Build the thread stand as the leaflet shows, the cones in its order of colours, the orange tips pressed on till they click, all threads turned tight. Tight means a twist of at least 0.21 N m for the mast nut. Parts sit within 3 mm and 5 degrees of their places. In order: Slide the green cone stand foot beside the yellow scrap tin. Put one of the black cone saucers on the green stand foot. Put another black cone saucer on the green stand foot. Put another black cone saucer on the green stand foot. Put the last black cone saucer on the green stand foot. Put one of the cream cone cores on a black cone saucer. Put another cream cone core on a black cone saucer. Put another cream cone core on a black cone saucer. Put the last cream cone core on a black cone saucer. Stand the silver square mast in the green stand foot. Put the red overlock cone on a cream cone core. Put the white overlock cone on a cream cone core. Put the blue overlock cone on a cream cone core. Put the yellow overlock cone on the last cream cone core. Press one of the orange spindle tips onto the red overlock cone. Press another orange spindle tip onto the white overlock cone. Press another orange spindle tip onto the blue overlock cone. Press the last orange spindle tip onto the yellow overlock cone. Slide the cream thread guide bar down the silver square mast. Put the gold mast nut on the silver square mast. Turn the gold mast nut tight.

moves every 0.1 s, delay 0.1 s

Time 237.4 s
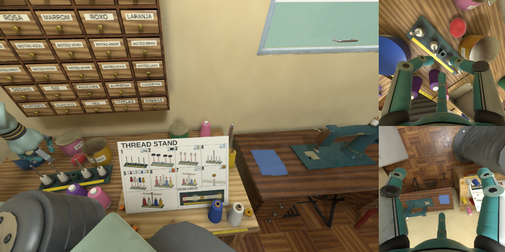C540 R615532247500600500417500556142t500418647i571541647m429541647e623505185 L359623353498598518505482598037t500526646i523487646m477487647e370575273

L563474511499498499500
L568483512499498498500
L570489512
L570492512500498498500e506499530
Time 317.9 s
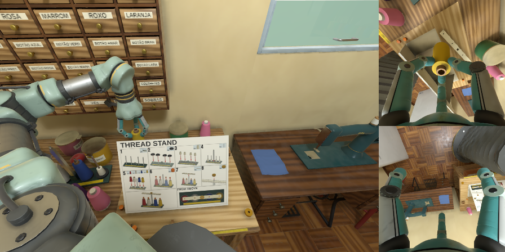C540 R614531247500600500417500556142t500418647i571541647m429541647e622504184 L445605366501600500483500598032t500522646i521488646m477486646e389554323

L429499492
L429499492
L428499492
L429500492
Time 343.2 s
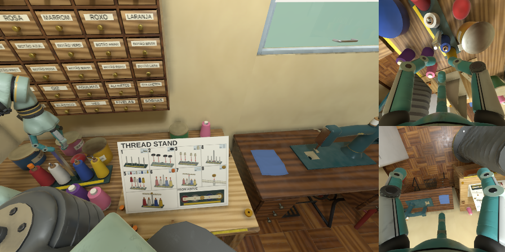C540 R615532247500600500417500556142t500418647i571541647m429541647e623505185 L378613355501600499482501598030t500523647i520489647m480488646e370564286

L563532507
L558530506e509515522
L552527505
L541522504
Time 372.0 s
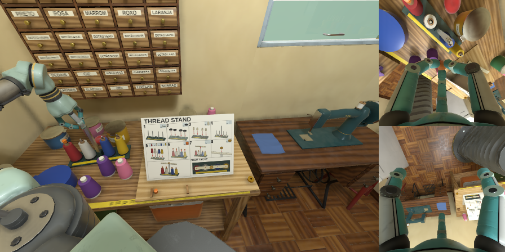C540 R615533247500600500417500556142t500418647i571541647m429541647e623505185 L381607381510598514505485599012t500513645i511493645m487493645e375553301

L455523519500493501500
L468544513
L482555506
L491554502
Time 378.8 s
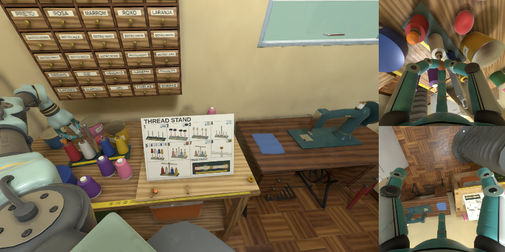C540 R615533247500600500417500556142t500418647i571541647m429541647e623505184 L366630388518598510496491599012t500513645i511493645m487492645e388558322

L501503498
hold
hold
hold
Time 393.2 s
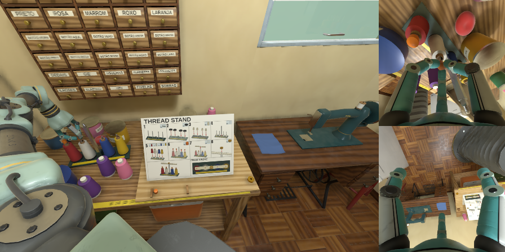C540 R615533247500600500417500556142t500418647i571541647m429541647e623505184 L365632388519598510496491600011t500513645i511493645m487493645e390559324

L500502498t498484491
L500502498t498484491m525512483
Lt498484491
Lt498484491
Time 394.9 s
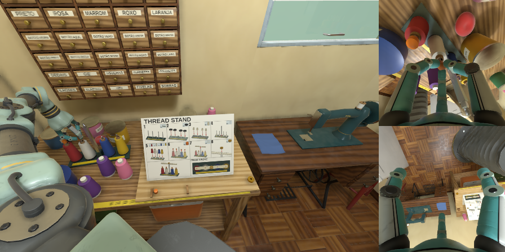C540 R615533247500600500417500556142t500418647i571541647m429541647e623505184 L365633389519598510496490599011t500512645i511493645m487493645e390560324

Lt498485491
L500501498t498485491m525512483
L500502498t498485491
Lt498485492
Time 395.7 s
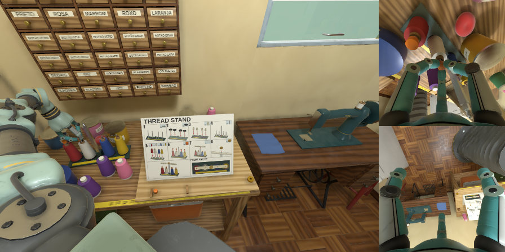C540 R615533247500600500417500556142t500418647i571541647m429541647e623505185 L364634389519598511496489599011t500512645i511493645m487492645e390560325

Lt498485492
L499499499500500500500t498485492
Lt498485492
Lt498485492
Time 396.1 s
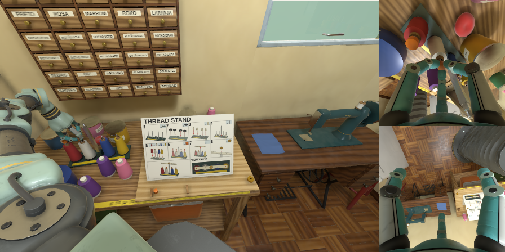C540 R615533247500600500417500556142t500418647i571541647m429541647e623505185 L365634389518598512496488599011t500512645i511493645m487492645e389560323

Lt498485492
Lt498486492
Lt498485492i475511483m529514479
L500501499t498478486i467515473m535519469
L500504499t498477485i466516471m536519467
L500506499t498477485
L499508499t498477485m536519468
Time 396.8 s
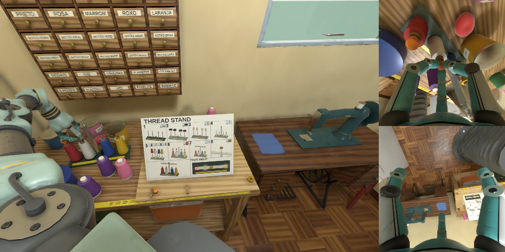C540 R615533247500600500417500556142t500418647i571541647m429541647e623505185 L365634389518598512496488599010t500511644i511493645m487492645e389560323

L499510499t498478486m534518471
L499512499t498478486
L499500500500500500500t500475483i468520471m533519472
hold
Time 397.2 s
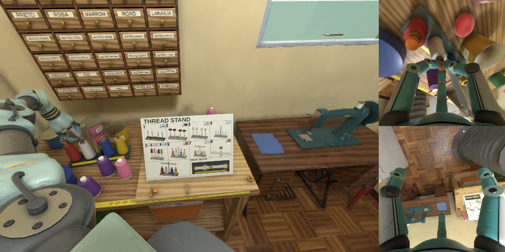C540 R615533247500600500417500556142t500418647i571541647m429541647e622505186 L364635390518597513495487599010t500511644i510493645m487493645e389561325

L499500500499500500500
hold
hold
hold
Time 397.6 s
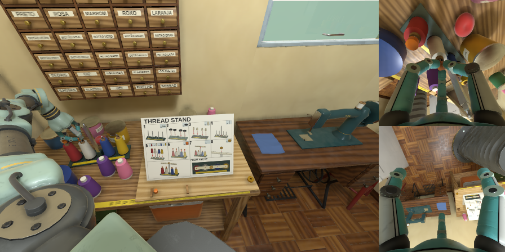C540 R615533247500600500417500556142t500418647i571541647m429541647e623505185 L365634389519597513496488599010t500511644i511494645m487493645e389560323

L500502499500500501500
L500504498501500505500
L501505498502501508500
L501505499502501507500
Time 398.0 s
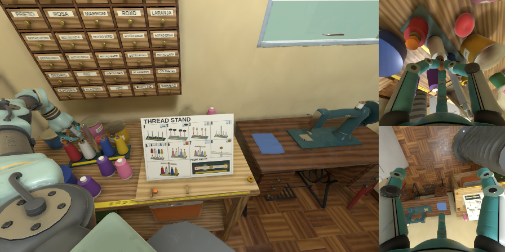C540 R615533247500600500417500556142t500418647i571541647m429541647e623505185 L364634389517598513495488599010t500511644i511494645m487493645e388559323

L500505499i467518472
hold
hold
hold
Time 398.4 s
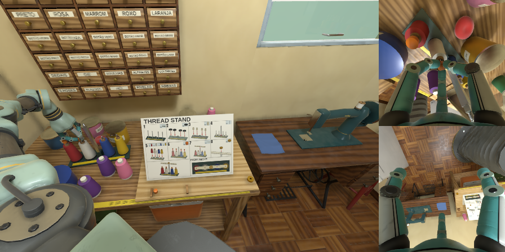C540 R615533247500600500417500556142t500418647i571541647m429541647e623505185 L365635389512598515497485599010t500511644i511493645m487493645e385557319

hold
L499506499500500501500
L500508499500500503500
L500509499
hold
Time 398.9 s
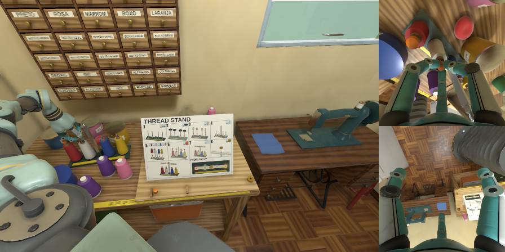C540 R615533247500600500417500556142t500418647i571541647m429541647e623505185 L365635389511598515497485599010t500511644i511493645m487493645e384557318

hold
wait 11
L499510499t500477486i470518475m531518475
L499511499t500481489i474515480m527515480
L499509499t500484491i478513484m524513484
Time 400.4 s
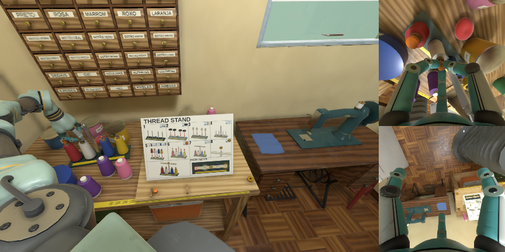C540 R615533247500600500417500556142t500418647i571541647m429541647e622505186 L365635390509598516497484599010t500511644i511493645m487493645e384557318

L499506500t500486493i480512487m521512487
L499502500t500487493i482511488m519510488
L499499500t500488494i483510489m518510489
L499496500t500489495i484509490m517509490
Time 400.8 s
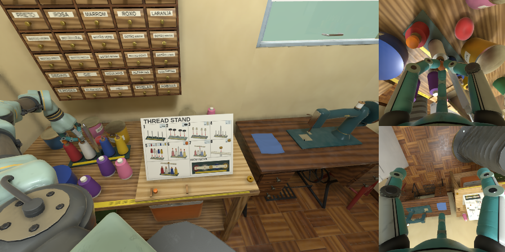C540 R615533247500600500417500556142t500418647i571541647m429541647e622505186 L364635389509598516497485599011t500512644i511494645m487493645e384557318

L499493500
Lt500490495i485509491m516509491
L499494499
Lt500491495i486509491m516509491
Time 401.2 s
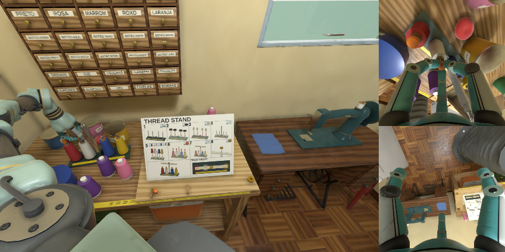C540 R615533247500600500417500556142t500418647i571541647m429541647e623505185 L365634389509599515497486599011t500512645i511493645m486493646e384556317

Lt500491496
hold
Lm516508491
hold
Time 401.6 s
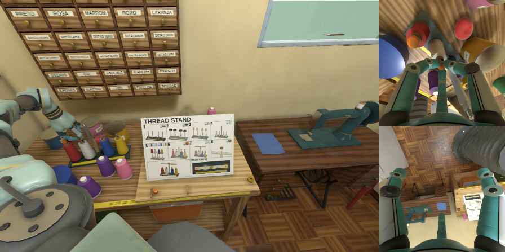C540 R615533247500600500417500556142t500418647i571541647m429541647e623505185 L365633389509599515497486599011t500512645i511494645m486493646e384556317

hold
L500498498506500500500t500486492i481511487m521510487
L499499496512500500500t500485491i479512485m522511485
L499499494517500499500m523511485
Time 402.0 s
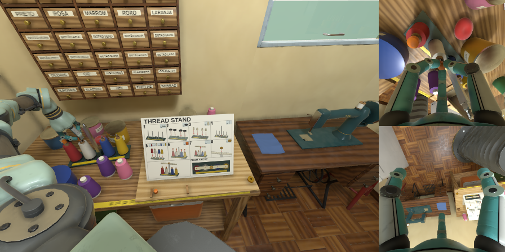C540 R615533247500600500417500556142t500418647i571541647m429541647e623505184 L365633389509598516497484599011t500512645i511494645m486493645e383556316

L500499494518500499500
L500498495513500499500
hold
hold
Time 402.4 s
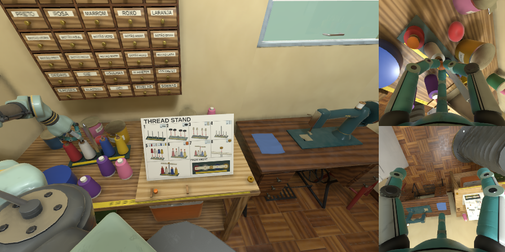C540 R615533247500600500417500556142t500418647i571541647m429541647e623505185 L365633388510594533497467595010t500511645i511494645m487493645e377553306

hold
L500498499501500500500
L500498498
hold
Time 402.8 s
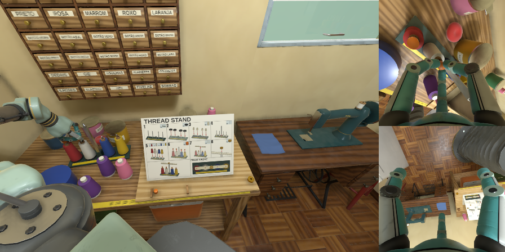C540 R615533247500600500417500556142t500418647i571541647m429541647e623505185 L365633388510593535497465594010t500511645i511494645m487493645e376553304

hold
hold
hold
L500500499t500479486i471516476m530516477
L500502499t500477485i469517474m532517475
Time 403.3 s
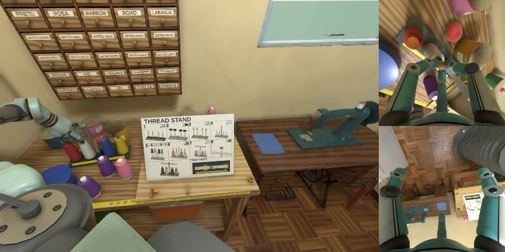C540 R615533247500600500417500556142t500418647i571541647m429541647e623505185 L365633388510593535497465594010t500511645i511494645m487493645e376553304

L500504499t500477484i469517473m532517474
L500506499
L500506499
Lt500478485
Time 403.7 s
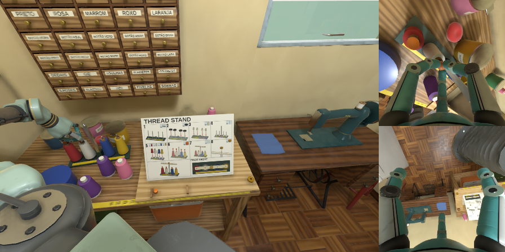C540 R615533247500600500417500556142t500418647i571541647m429541647e623505185 L365634388510593535497465594009t500511644i510494645m487493645e376553304

L500505499
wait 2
L499502499t500479487i472515478m530515478
L500501499t500490495i486507492m515507492
L500500499t500501500i500500501m500500501
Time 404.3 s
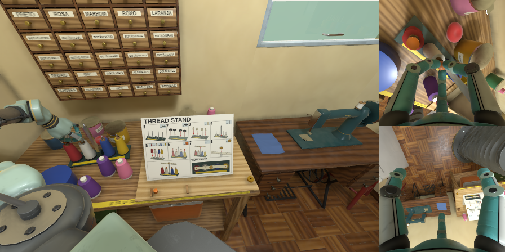C540 R615533247500600500417500556142t500418647i571541647m429541647e623505185 L365635388510593536497464593009t500511644i510494645m486493645e376553305

L500498499t500502500i501499500m499499500
L500487499t500503500i502499500m498499500
L500473499t500503500i503498499m498498499
L501455499t500506501i506497500m496498500e495489489
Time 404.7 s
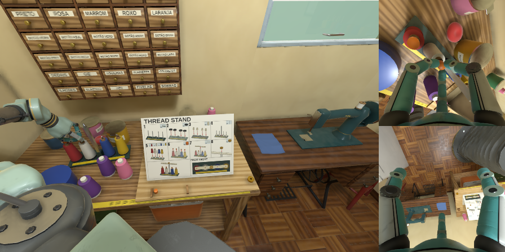C540 R615533247500600500417500556142t500418647i571541647m429541647e623505185 L365633388510593535497465594015t500514644i512493645m484492646e376553304

L503442497t500507501i506497501m497498500e494487486
L512436492t500506502m498498501
L523440486500499500500t500504501i503498501
L537459480498494500500m499499501
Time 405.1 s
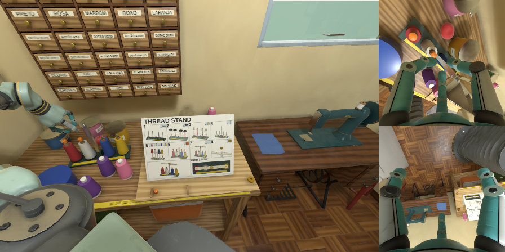C540 R615533247500600500417500556142t500418647i571541647m429541647e623505185 L367616387510593535497465594026t500521646i518490646m481490646e375549299

L548482475496489501500
L556504472495486501500e496490484
L559519470496486500500
L559526469496487500500t500501501
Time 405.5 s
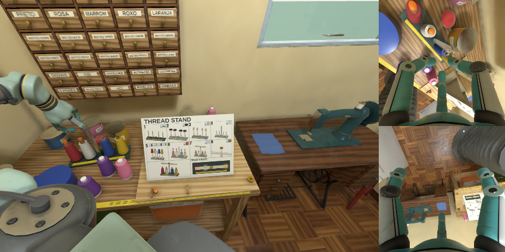C540 R615533247500600500417500556142t500418647i571541647m429541647e623505185 L382611380505594532487468594029t500522646i519489646m480489647e372543292

L559529468496487500500
L559530468496488500500
L560531468496488500500e505508517
L560531469496488500500e506512522
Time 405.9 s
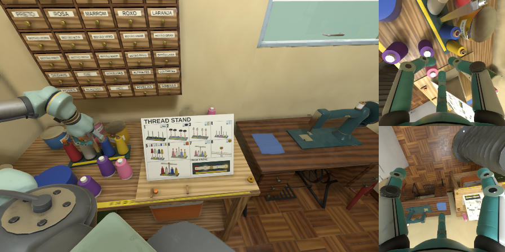C540 R615533247500600500417500556142t500418647i571541647m429541647e623505185 L401621370500596529474472592030t500523647i519489646m480489647e372542292

L559531469496488500500e509516528
L559530469497488500500
L558531469497487500500
L559531469496487500500
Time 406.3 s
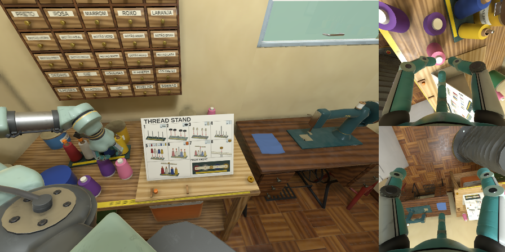C540 R615533247500600500417500556142t500418647i571541647m429541647e623505185 L420631360496597525462476589030t500523647i519489646m480489647e375546300

L558531469496487500500
L559530469496488500500
L558531469496488500500
L559531469496488500500
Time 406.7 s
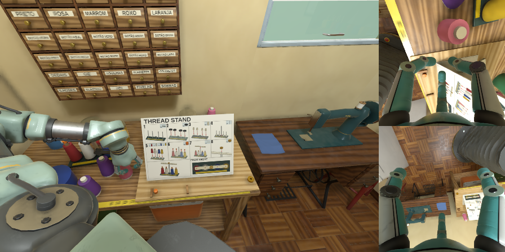C540 R615533247500600500417500556142t500418647i571541647m429541647e623505185 L439642350492598519450479584030t500523647i519489646m480489647e382554314

L557530470496488501500
L552528472497489501500
L543526476497490501500e545532535
L530525483e534526523
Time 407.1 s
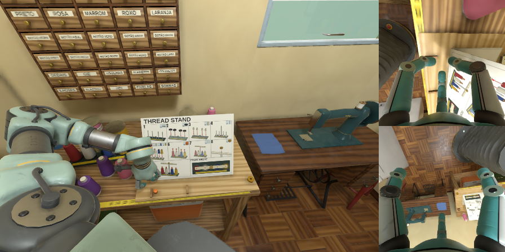C540 R614533247500600500417500556142t500418647i571541647m429541647e623505185 L457652341489598514439482577030t500523647i519489646m480489647e396567330

L517523490e522519513
L507516495e510513505
Le504506502
L500502499
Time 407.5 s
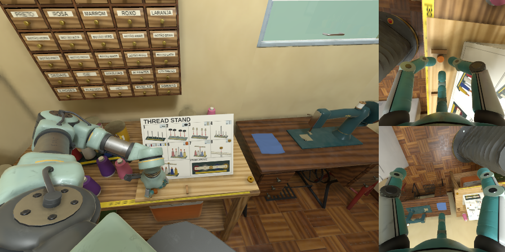C540 R614533247500600500417500556142t500418647i571541647m429541647e623505184 L463659338488599512436483575030t500523647i519489646m480489647e405574336

hold
hold
hold
hold
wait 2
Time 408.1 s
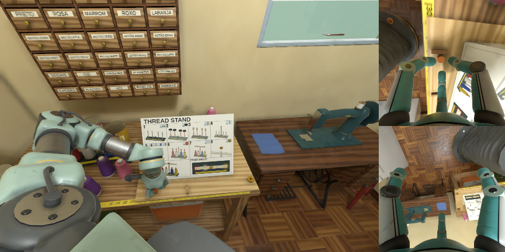C540 R614533247500600500417500556142t500418647i571541647m429541647e623505185 L463659338488599512436483575030t500523647i519489646m480489647e405575336

hold
L499499499
L498500500
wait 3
Lt500497500i499501501m502501500
Lt500495498i496503499m506503498
Lt500498500i499501501m502501500
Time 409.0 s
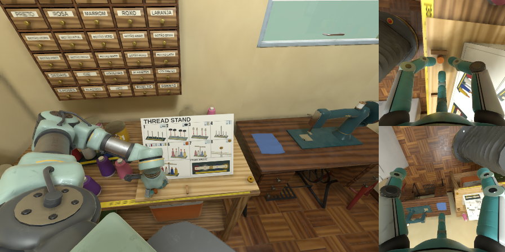C540 R614533247500600500417500556142t500418647i571541647m429541647e623505185 L463660338488599512436483575029t500523647i519489646m480489647e405574336

Li499500500
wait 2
L500503499
L500508500501500499500
L500514500
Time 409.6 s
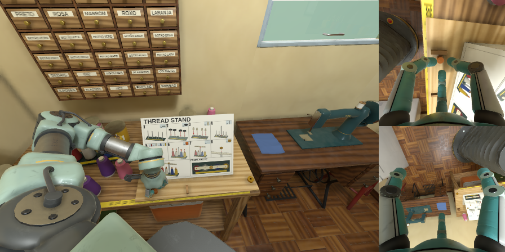C540 R614533247500600500417500556142t500418647i571541647m429541647e623505185 L463660338488599512436483575025t500521647i517490647m483490647e405575336

L500516500
L500515500
L500511499
L500507499
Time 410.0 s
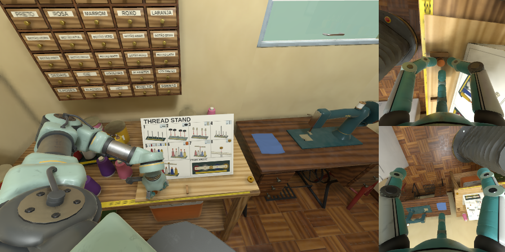C540 R614533247500600500417500556142t500418647i571541647m429541647e623505185 L463665338489599513436483575025t500521647i517490647m483490647e406577336

Li501500500
hold
hold
Lt500495500i498502501m504502500
Lt500494500i497503501m505502500
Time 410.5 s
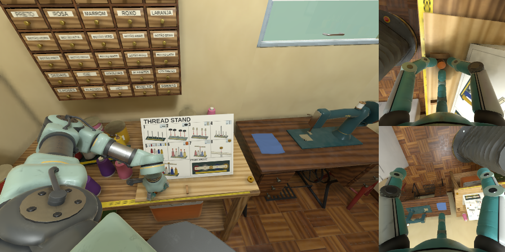C540 R614533247500600500417500556142t500418647i571541647m429541647e623505185 L463667338489599513436483575024t500521647i517490646m483490647e406578336

Lt500494500
Lt500499499i495503500m505503500
Li494503500m505503500
Li498501499m502502500
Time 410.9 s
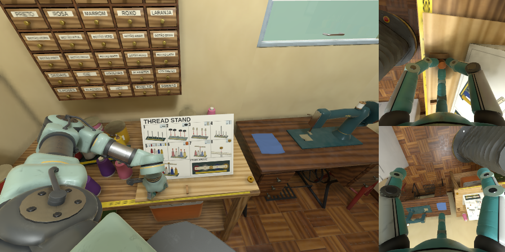C540 R614533247500600500417500556142t500418647i571541647m429541647e623505184 L463667339489599513436483575016t500518648i514492648m487493647e406578335

L499499498t500488496i490506494m510505494
Lt500480491i481511486m519510487
Lt500476488i476513483m523512483
Lt500475486i475514482m524513482
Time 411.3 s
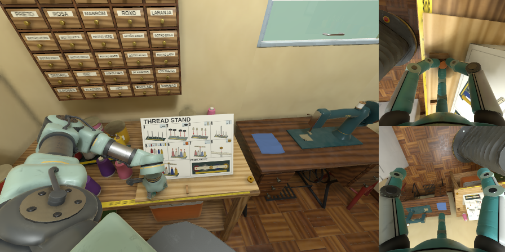C540 R614533247500600500417500556142t500418647i571541647m429541647e623505184 L463667339489599513436483575012t500517647i511494646m490495646e406578335

Li476514483m523513483
Lt500476487
Li477514483
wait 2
L499487498
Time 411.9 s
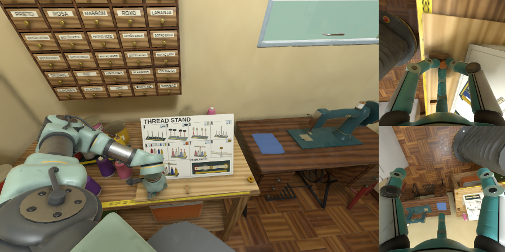C540 R614533247500600500417500556142t500418647i571541647m429541647e623505184 L463667339489598514436483575011t500517647i511494646m490495645e406578335

L498473498
L494456502t500475486i477514483m522512484
L487447509501499500500t500483491i483512489m516510490
L476446517500497500500i484512489m515509490
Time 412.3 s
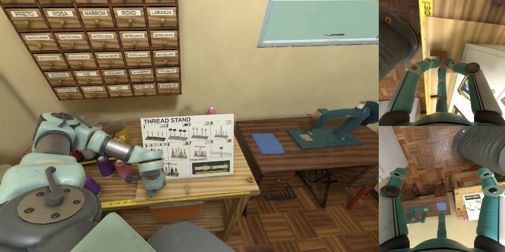C540 R614533247500600500417500556142t500418647i571541647m429541647e623505184 L462660338489599513436483575010t500515647i511494646m490495645e404575335

L465451525500495500500t500482491i483512489m516510489
L456462532500493500500t500480489i480514486m519512487
L450472537500492500500t500483491i484512489m515510490
L446479539500492500500
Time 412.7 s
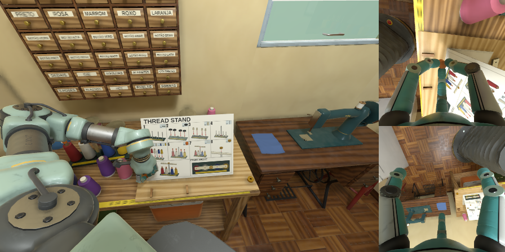C540 R614533247500600500417500556142t500418647i571541647m429541647e623505185 L453645346489599513433483572011t500515647i511494646m490494646e394563328

L445482541500492500500
L444483541500492501500
L444483541501492501500
L444483541501492501500
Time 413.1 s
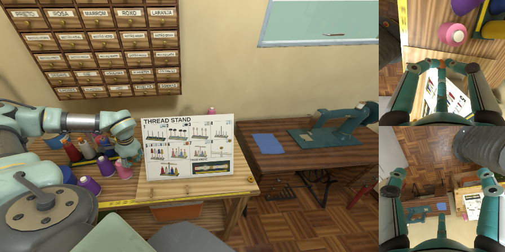C540 R615533247500600500417500556142t500418647i571541647m429541647e623505185 L435639359487599511426483566011t500515647i511494646m490494646e386556319

L444483541501492500500
L444483540500492500500
L444484540500492500500
L444484540500492500500
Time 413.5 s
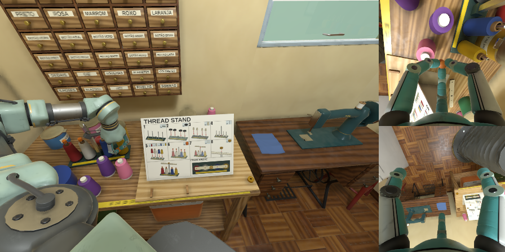C540 R615533247500600500417500556142t500418647i571541647m429541647e623505185 L417634373486599510421483559011t500515647i511494646m490494646e383553315

L446484539501492501500
L450486536501493501500
L456489531501494501500t500482490i483513488m517510489
L468499522t500480489i480514486m519511487
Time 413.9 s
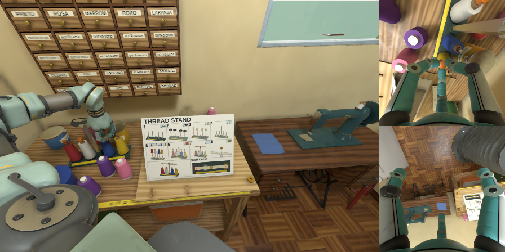C540 R615533247500600500417500556142t500418647i571541647m429541647e623505185 L399629386485599509416483551011t500515647i511494646m490494646e384554317

L481507513501497500500t500478487i478515483m521512484
L491509505t500483491i484512489m515509490
hold
hold
